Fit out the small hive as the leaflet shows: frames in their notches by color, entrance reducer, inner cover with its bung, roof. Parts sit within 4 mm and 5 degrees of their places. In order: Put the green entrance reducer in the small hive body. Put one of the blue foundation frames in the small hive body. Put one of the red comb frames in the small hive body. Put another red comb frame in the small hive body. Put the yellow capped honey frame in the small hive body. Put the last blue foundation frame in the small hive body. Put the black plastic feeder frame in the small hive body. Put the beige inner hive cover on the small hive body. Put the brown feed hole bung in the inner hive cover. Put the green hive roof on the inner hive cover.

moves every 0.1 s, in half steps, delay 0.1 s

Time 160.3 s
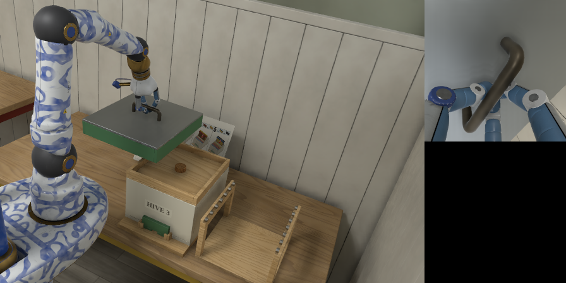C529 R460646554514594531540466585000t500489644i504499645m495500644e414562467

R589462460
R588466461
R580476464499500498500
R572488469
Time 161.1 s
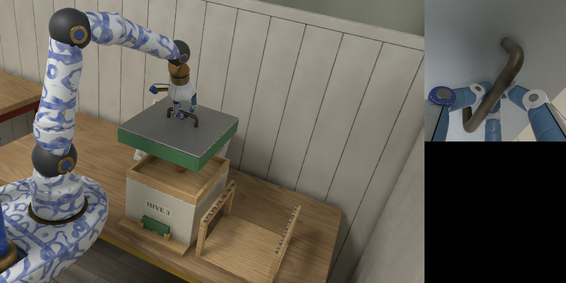C529 R490644541514594531539466585000t500489644i504499645m495499644e421563472

R520564490
R510570494
R503562497
R497550499
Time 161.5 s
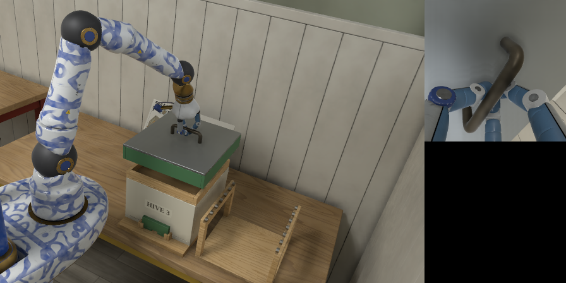C529 R494660540514594531539466586000t500489644i504499645m495499644e426565477

R497532499
R497518499
hold
hold
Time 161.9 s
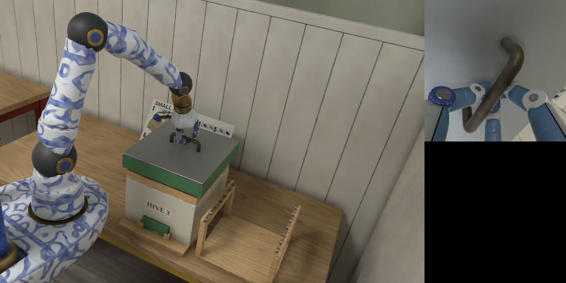C529 R493665540514594531539466586000t500489644i504499645m495499644e428565479

hold
R499496498
hold
R497496497
R495496498498498501500
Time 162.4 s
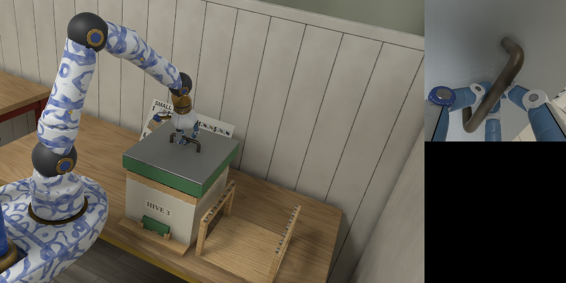C529 R493665540514594531539466586000t500489644i504499645m495499644e428565479

R495498498
R497500497
R497502497
R497504499
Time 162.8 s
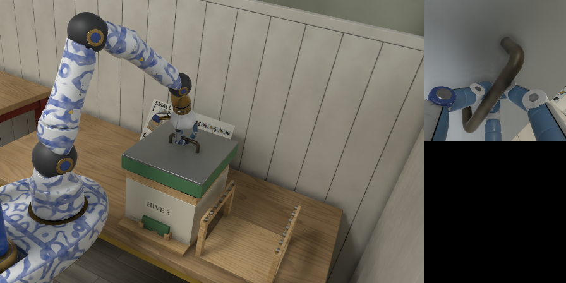C529 R492666540514594531538466586000t500489644i504499645m495499644e428565479

R499508498
R499512498
R499514498
R499518498
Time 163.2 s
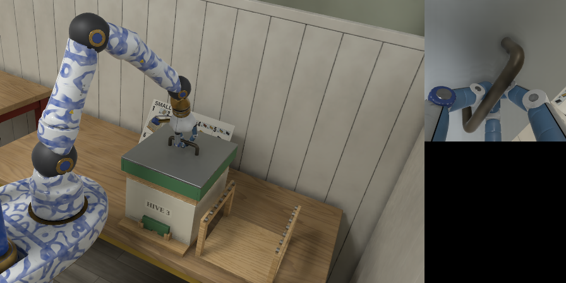C529 R492669539514594531538466586000t500489644i504499645m495499644e429566480

R499522498
R499526498
R499526498
R502526499
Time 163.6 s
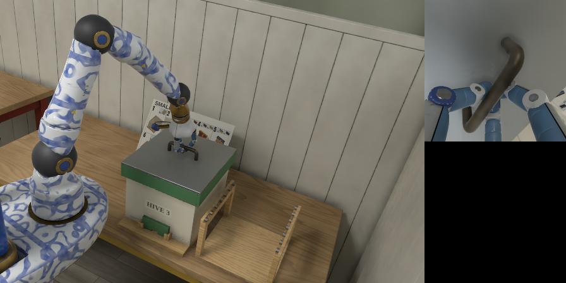C529 R492675539514594531538466586000t500489644i504499645m495499644e432567482

R502524499
R499520498
R499516498
R499510498
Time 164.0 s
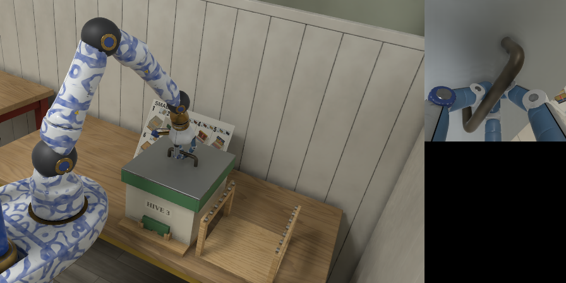C529 R493681540514594531538466586000t500489644i504499645m495499644e435569485

hold
R499498498
hold
hold
R500492500
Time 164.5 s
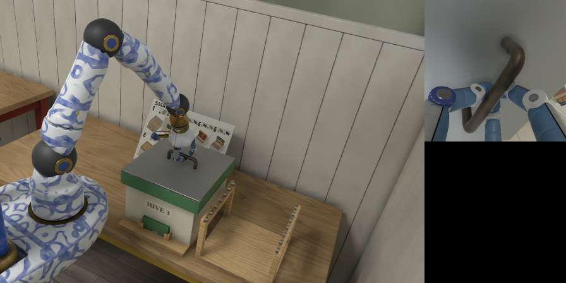C529 R493683539514594531538466586000t500489644i504499645m495499644e436569485

R498486501
R498484501
R499488503500502500500
hold
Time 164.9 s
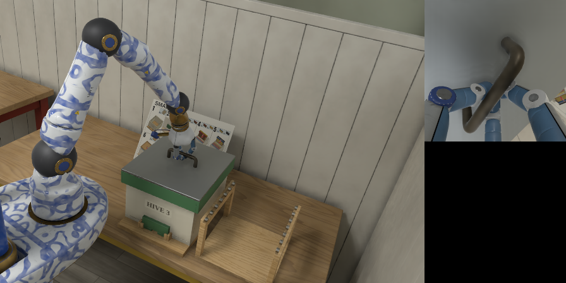C529 R492681540514594531538466586000t500489644i504499645m495499644e435569484

R501498502
R500504500
R499508498
hold
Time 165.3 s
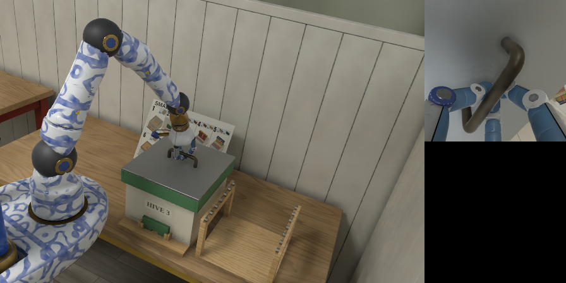C529 R493683540514594531539466586000t500489644i504499645m495499644e436569485

hold
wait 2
R498500501t500519488i473488477m526489478
Rt500503496i492498492m508499492
Rt500484502i516512501m485512501
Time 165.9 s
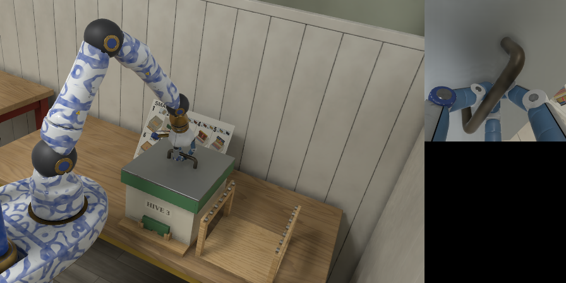C529 R493683540514594531539466586000t500489644i504499645m495499644e436569485

Rt500479502i525517502m476517502
Rt500478504
Rt500488501m486509502
hold
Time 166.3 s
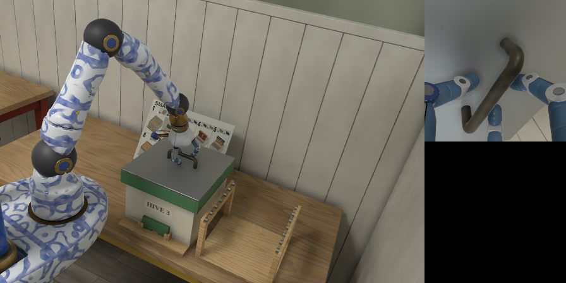C529 R492683540514594531539466586047t500468646i527515646m472515646e436569485

Rt500498500
R499494498t500497500i502501500m498501500
R499482496t500497501i501501500
R498464494t500499500
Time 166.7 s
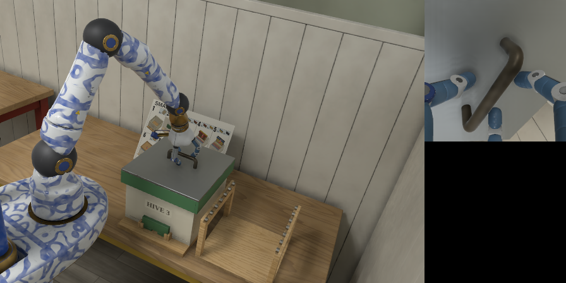C529 R492681540514594531539466586053t500465646i530517647m470517646e435569485

R496446491
R492438480t500495500i506503500m494504500
R486438465t500489500i510506500m490506500
R479440452t500488500i511506500m490506500
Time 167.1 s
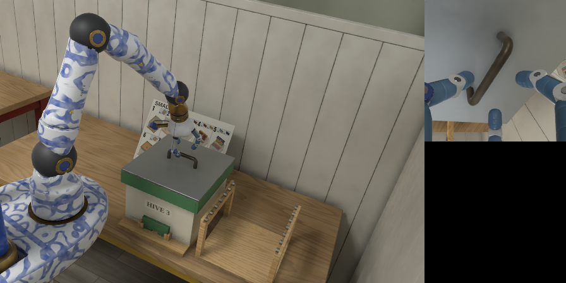C529 R490669535514594531539466586064t500460646i534520647m466520646e427565477

R476442445
R477454449
R484470465
R493484481
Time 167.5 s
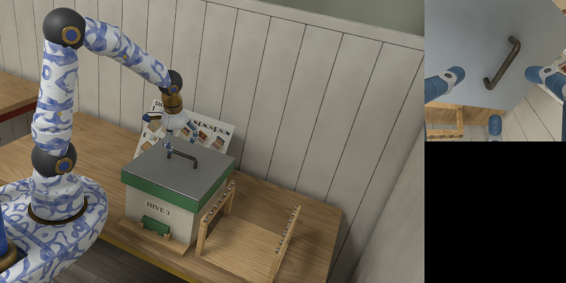C529 R486659525514594531539466586079t500452646i541524647m459523646e417562466

R497494493
R499498498
R500500500500500500500
hold
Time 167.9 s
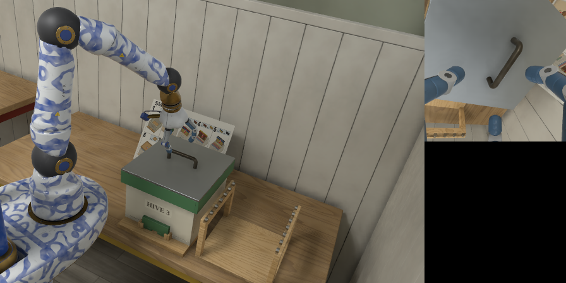C529 R485658524514594531539466586079t500452646i542524647m459523646e417562465

hold
hold
hold
hold
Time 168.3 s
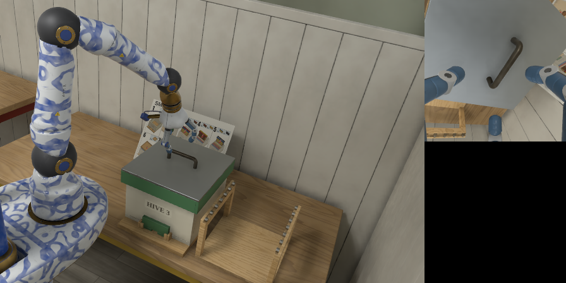C529 R485658524514594531539466586079t500452646i542524647m459523646e417562465

hold
hold
hold
hold
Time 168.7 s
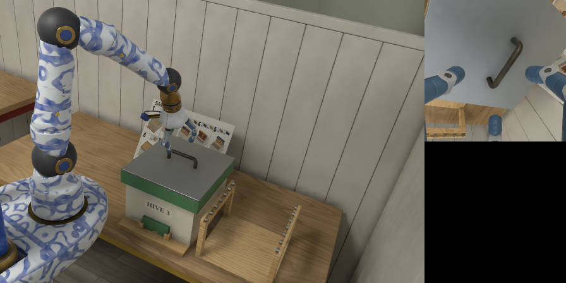C529 R485658524514594531539466586079t500452646i542524647m459523646e417562465

done
